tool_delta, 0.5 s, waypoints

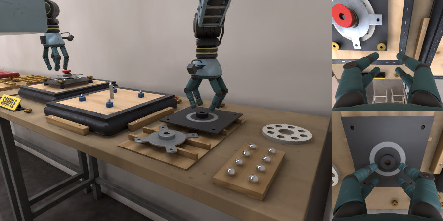R 112 195 684, 0 100 0, -80 0 60, 42, tips 18 -29 131, 19 29 131, -19 29 131, -19 -29 131. L -454 106 999, -1 100 0, 80 0 -60, 36, tips 18 26 131, 19 -26 131, -19 -26 131, -19 26 131. Base. Camera 255, -1 30 95, 100 3 0

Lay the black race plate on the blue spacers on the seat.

R502501521500500500501t500500500i500500500m500499500r500500500 L500500500i500500500m500500500r500500499 B500500500
